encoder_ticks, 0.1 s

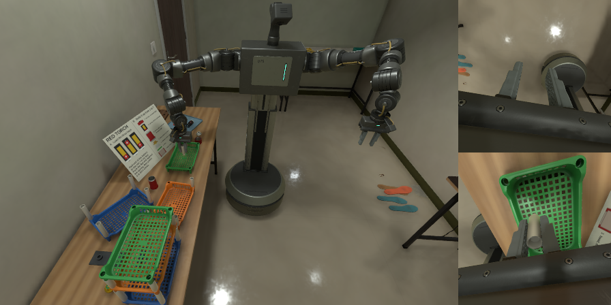R joints 90 63 -113 100 -68 -4 127, 453 -477 126, 0 0 -100, -1 -100 0, 18. L joints 120 39 -128 81 -76 25 120, 579 413 335, 0 1 -100, -13 -99 -1, 36. Torso joints 808. Base. Camera 1414 -151 943, -76 -5 -65, -7 100 1
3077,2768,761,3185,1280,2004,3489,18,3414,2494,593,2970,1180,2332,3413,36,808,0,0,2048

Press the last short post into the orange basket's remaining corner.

3078,2772,761,3191,1280,2001,3491,0,3416,2498,594,2977,1179,2330,3416,36,808,45,1,2069
